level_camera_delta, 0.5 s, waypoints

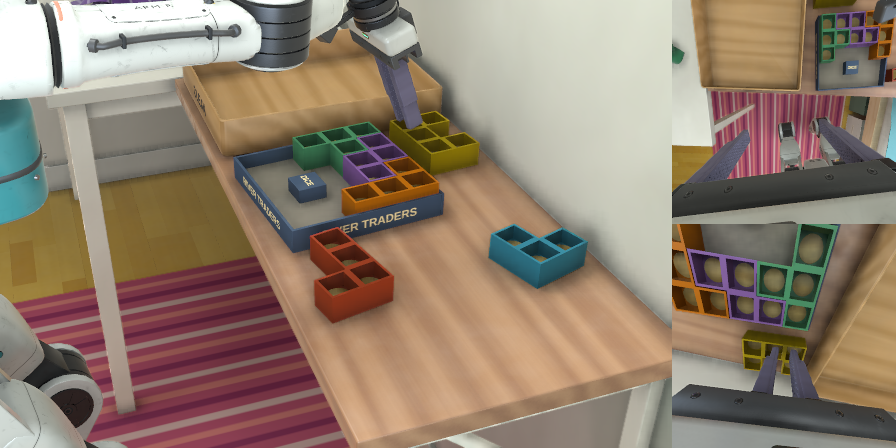R 105 575 1229, 30 95 14, -43 0 90, 21. L -254 399 1234, 0 100 0, 49 0 -87, 128. Camera 637, 0 53 85, 100 1 0

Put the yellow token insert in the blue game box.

R508526505500500500500 L500500500
